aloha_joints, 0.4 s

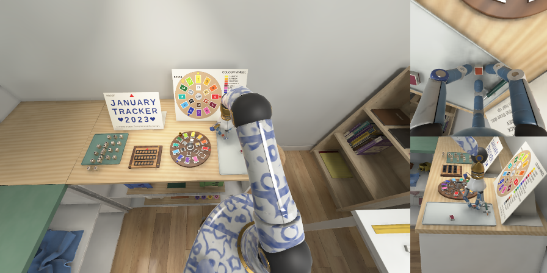R joints -40 52 -14 83 14 47 -7, 523 278 25, -1 -1 -100, 88 48 -1, 30, tips 0 -22 146, 20 11 146, -20 12 146. Torso joints 533. Base. Camera 6 179 746, 52 22 -82, 39 -92 0
[-0.695, 0.906, -0.236, 1.453, 0.248, 0.821, -0.123, 0.21, 0.000, -0.022, 0.146, 0.020, 0.011, 0.146, -0.020, 0.012, 0.146, 0.533, 0.000, 0.000, 0.000]

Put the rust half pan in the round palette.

[-0.694, 0.912, -0.234, 1.452, 0.249, 0.815, -0.123, 0.16, 0.000, -0.017, 0.146, 0.016, 0.008, 0.146, -0.016, 0.009, 0.146, 0.533, 0.000, 0.000, 0.000]
